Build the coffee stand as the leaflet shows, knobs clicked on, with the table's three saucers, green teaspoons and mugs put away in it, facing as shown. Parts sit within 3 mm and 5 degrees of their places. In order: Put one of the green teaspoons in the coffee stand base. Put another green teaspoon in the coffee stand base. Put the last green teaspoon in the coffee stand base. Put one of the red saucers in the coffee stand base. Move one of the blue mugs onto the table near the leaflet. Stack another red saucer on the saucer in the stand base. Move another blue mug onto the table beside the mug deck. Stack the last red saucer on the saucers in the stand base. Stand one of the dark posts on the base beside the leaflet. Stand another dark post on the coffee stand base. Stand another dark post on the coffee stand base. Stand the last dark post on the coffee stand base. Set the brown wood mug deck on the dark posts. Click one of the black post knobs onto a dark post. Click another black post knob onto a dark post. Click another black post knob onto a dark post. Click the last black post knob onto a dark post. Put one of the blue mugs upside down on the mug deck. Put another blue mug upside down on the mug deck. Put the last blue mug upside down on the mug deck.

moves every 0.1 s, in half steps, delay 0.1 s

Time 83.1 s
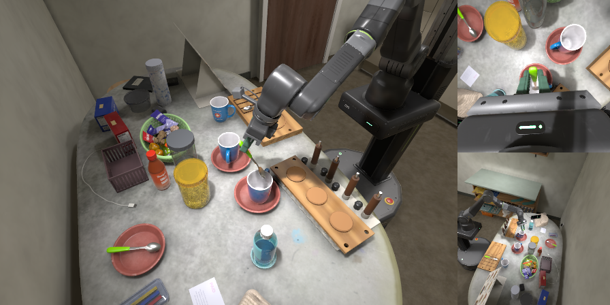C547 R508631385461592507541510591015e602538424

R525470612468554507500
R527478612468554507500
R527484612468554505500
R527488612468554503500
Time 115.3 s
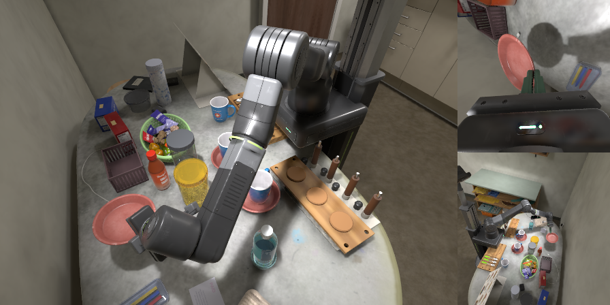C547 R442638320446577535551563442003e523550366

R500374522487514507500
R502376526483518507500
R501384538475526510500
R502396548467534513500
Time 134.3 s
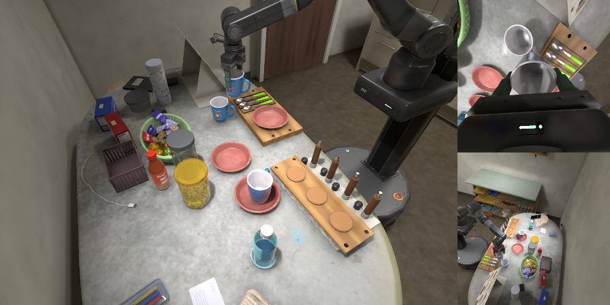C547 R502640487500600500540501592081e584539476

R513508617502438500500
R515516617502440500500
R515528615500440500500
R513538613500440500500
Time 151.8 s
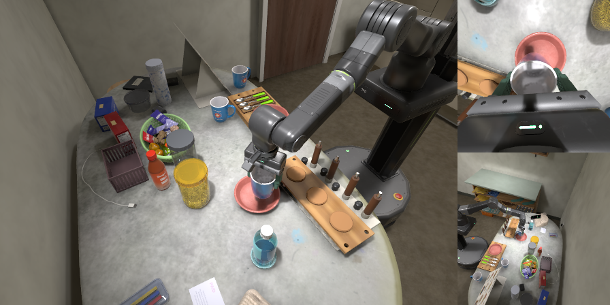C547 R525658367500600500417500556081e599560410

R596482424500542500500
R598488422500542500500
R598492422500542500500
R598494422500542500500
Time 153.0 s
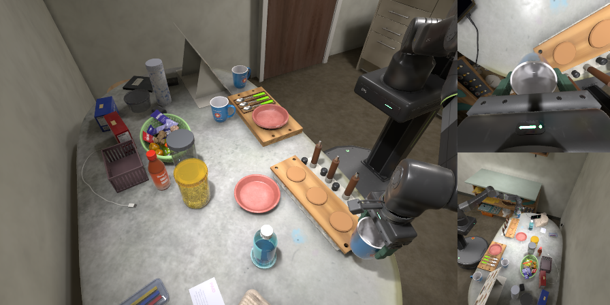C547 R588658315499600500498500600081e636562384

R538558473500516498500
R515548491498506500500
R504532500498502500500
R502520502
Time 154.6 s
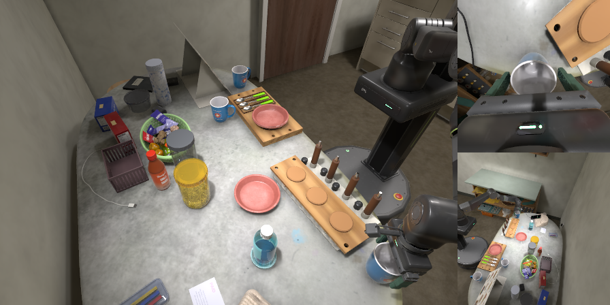C547 R595669309500600500510500600100e638569381

R476426528494498498500
R456438552490494497500
R434468573484492497500
R423496586482492495500
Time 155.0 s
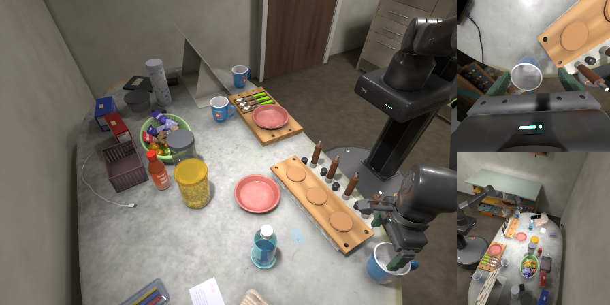C547 R586658319502600492506508600100e632553390

R421506589482490495500
R423508588480490498460
R423506588480492498460
R421506591482492497460
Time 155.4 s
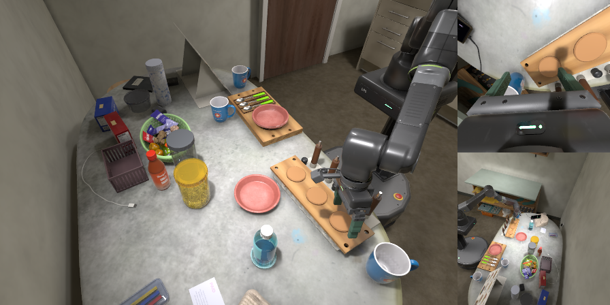C547 R568659338505597477499523597100e619545402

R421508591482490497500
R421508589480490498500
R421508589480492498460
R421508589480492498460
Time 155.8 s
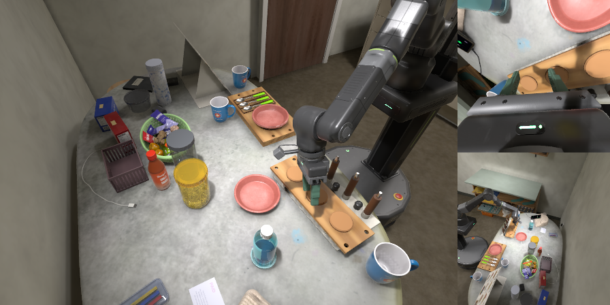C547 R550662358509593463493537592046e604545415

R421508589480492500470
R423510588480492500500
R423512588480492500500
R421514589480492500500
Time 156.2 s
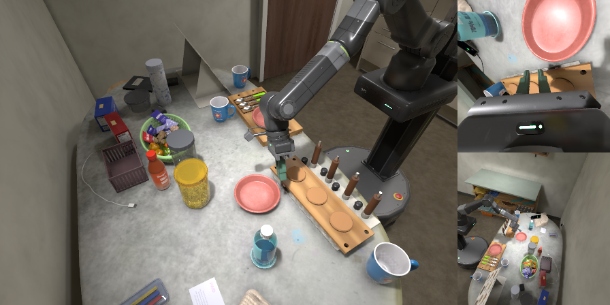C547 R533664378513586450488551585016e590550430

R423516588480492500500
R424522584480492500500
R428528576482492501500
R446532552486494501500
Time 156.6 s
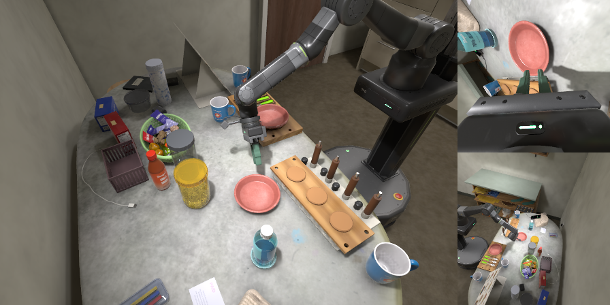C547 R515670396516577439482563575016e576563444

R473534518490498501500
R492526499
R498510496498500500500
hold
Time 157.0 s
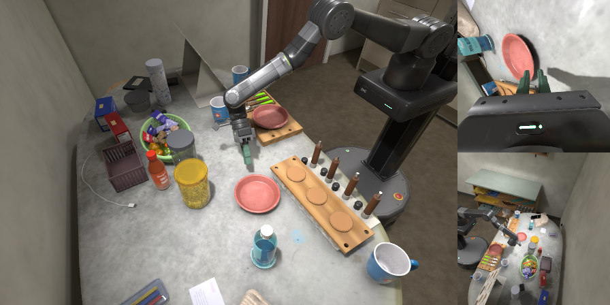C547 R511675398517574435481567572016e573571447

hold
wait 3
R504498498
hold
hold
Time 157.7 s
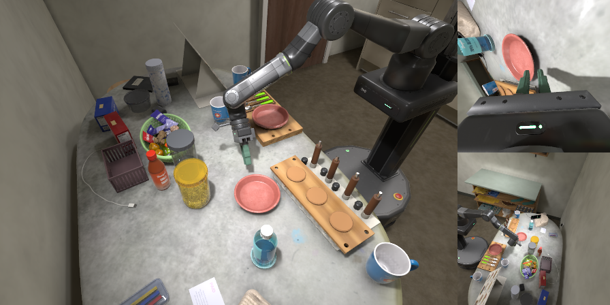C547 R511675398517574435482567572016e573570447

hold
R503510490
R506524479
R508530475
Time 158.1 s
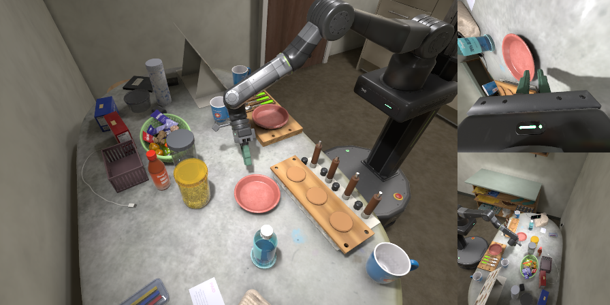C547 R512677396517574435482567572016e573573445

R508526475
R508522477
R507516483
R504506494
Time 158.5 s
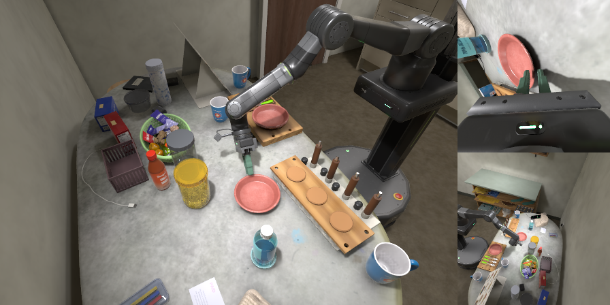C547 R513683391517574435482567572016e573577442

hold
hold
R502498500500500502484
hold
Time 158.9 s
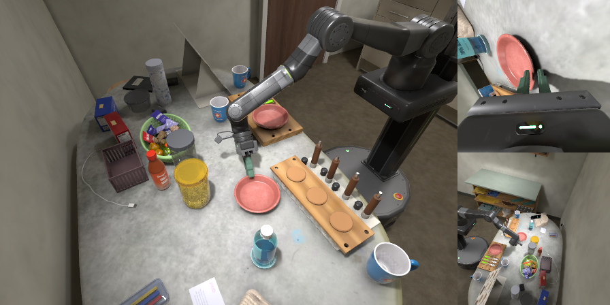C547 R513683391517574435481567572016e573577442

R502498500500500500500
hold
hold
hold
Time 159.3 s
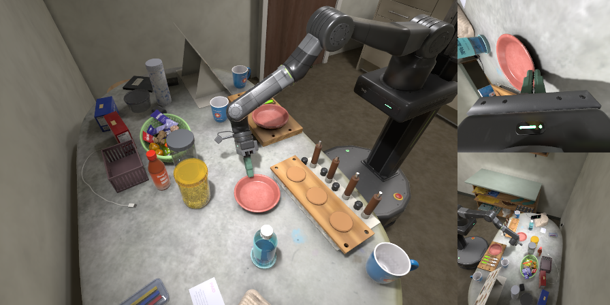C547 R513683391517574435481567572003e573577442

R502482502
R502460506
R506438528500498500500
R512432555
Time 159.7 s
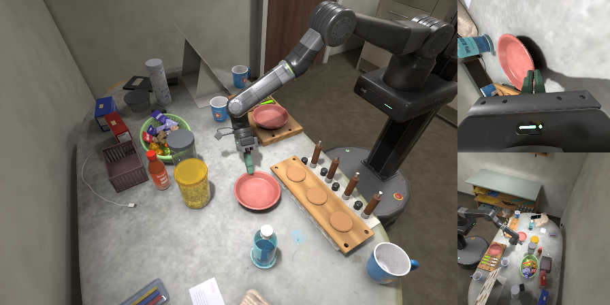C547 R514676393517574435481567572003e574570444

R517444589500496500500
R523464613500492500500
R526476622500492500500
R528480622500494498500
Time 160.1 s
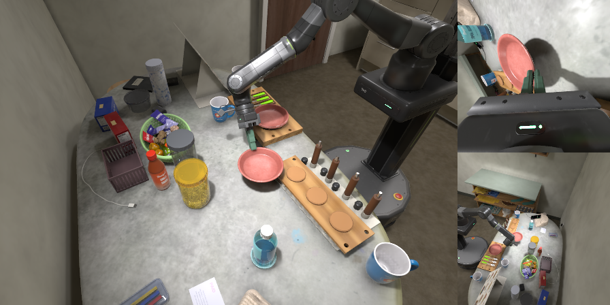C547 R518667416519575436478567571003e575558457

R526482622500494498500
R526484624500492500500
R526486624500492500500
R526484624500492500500
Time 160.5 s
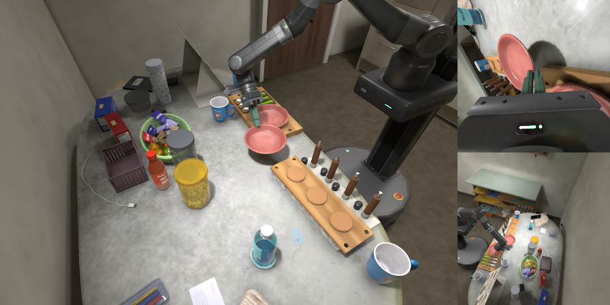C547 R524663444522574437474567570003e576552472

R526486624500494500500
R526486624500494500500
R526490620500492500500
R525498608
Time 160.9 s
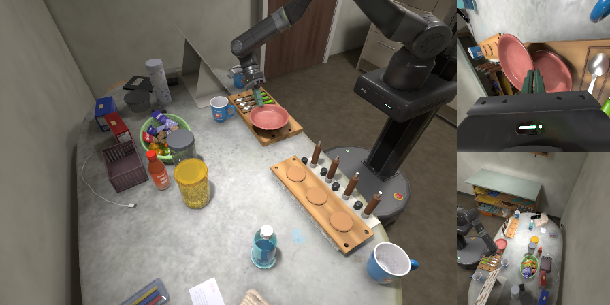C547 R529660471525574438471567568003e577550488

R518512577500496498500
R511522543
R505516516502498500500
hold
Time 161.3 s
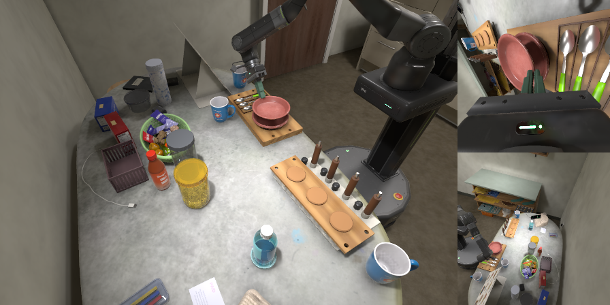C547 R531664483527574439470567568003e576553495

hold
R502498500
R502500500
R502512498498500500500
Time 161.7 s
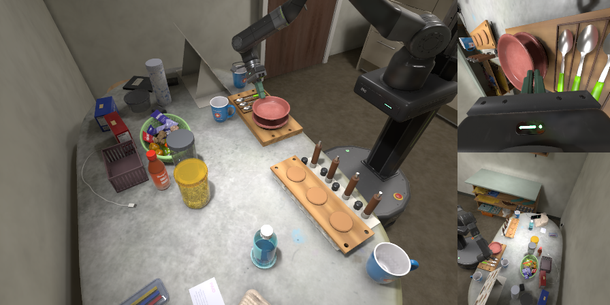C547 R531664483527574439470567568003e576553494

R502522498
R502524498
R502522498
R502520498
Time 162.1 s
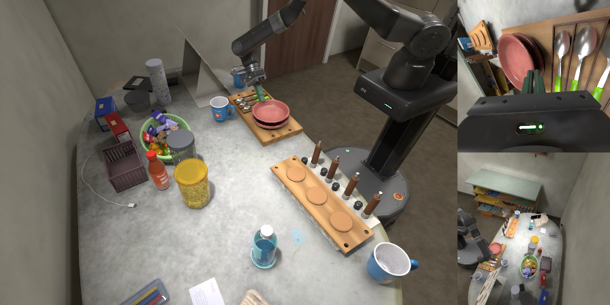C547 R531669482527574438470567568003e575557495

R502514498500500500511
R504506498
hold
R502498500
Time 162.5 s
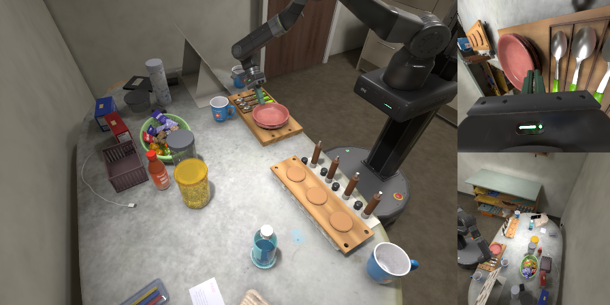C547 R531672482527574438470567568014e574558495

hold
hold
hold
R499480508500500502500
R499462510504500504500
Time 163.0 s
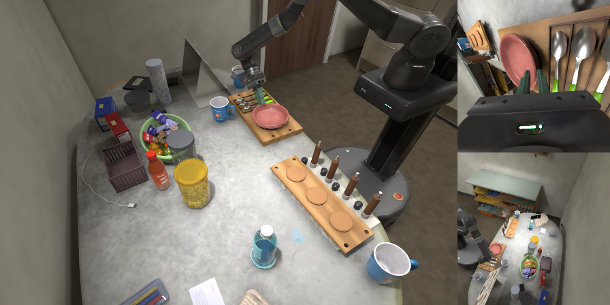C547 R531670483527574438470567567014e574557495

R518456473513498507500
R540460425519498511500
R554464399523498512500
R556468395523498512532
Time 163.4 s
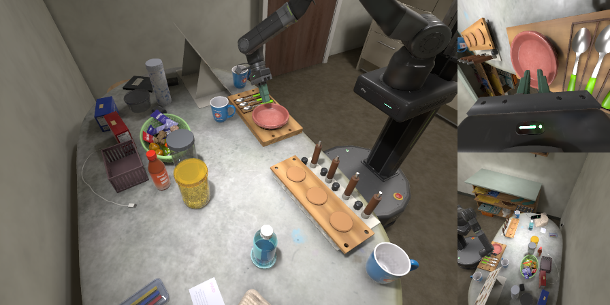C547 R538662470522583449465556575014e582541483

R556468395523496510500
R556468395525496510500
R556468395525498512500
R556468395523498512500
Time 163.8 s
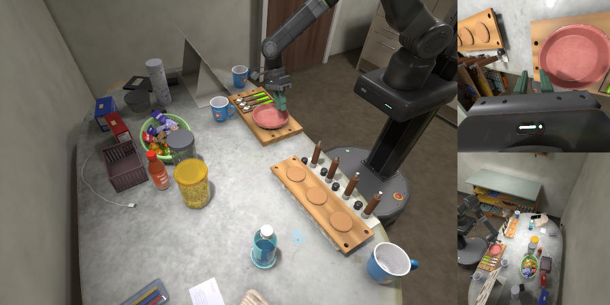C547 R550655447515593466459538583045e596525463

R556468395523498512500
R556468395523496512500
R556468395523496510500
R556470397525498510500
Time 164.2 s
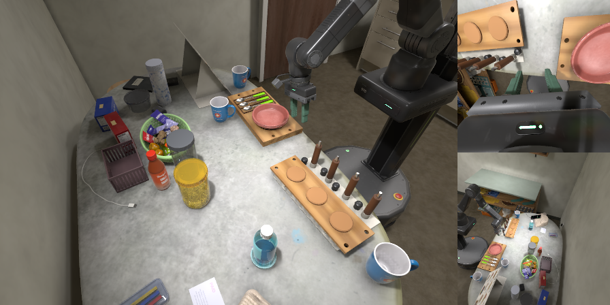C547 R562648423507598483454518587046e613517446

R552476400523498510500
R549486408521498510500
R533504437515498507500
R520520468506500504500
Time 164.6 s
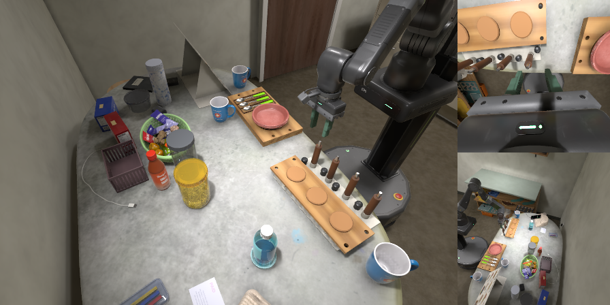C547 R572646404500600499452501588046e624516432

R507518491
hold
hold
hold
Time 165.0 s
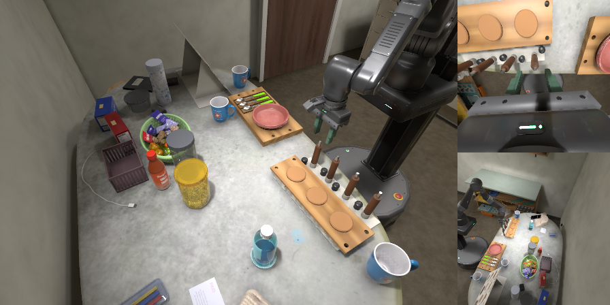C547 R573648402500600500453500588046e624517430

hold
hold
R500500502
hold
hold
R500498502
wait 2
R500516504
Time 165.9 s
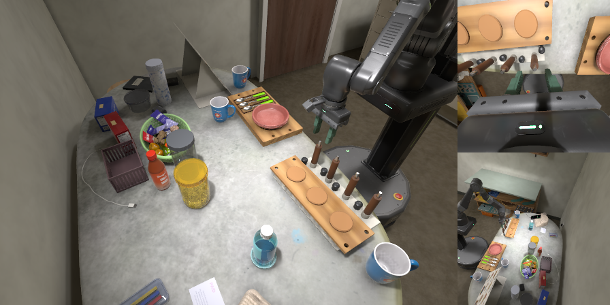C547 R572648402500600500453500588046e624517430

R500534504
R500546504
R500550504500498500500
R502552504
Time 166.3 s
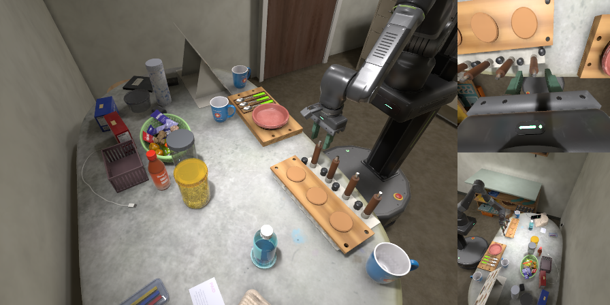C547 R572658403500600500452500588046e619523426

R502548502
R500536502
R500524502
hold
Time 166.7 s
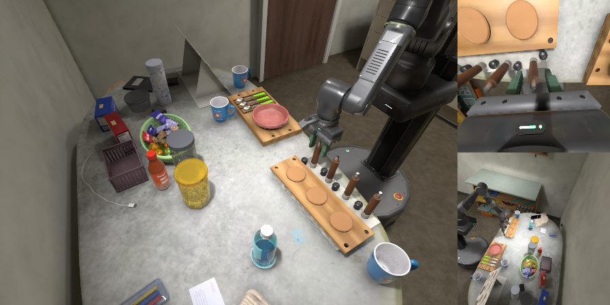C547 R572667403500600500452500588046e615528422

R502502502
R502498502500500500460
R500498502500500500460
R500498500500500500460
hold
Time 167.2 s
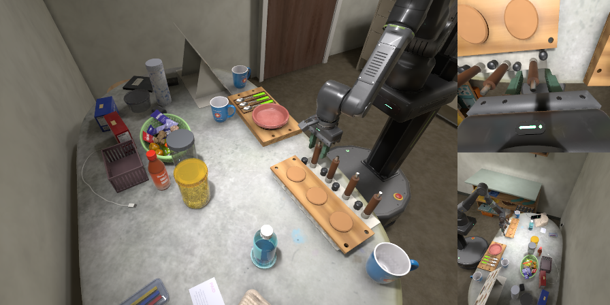C547 R572667403500600500452500588038e615528422

R502498502500500500472
hold
hold
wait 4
R500480502
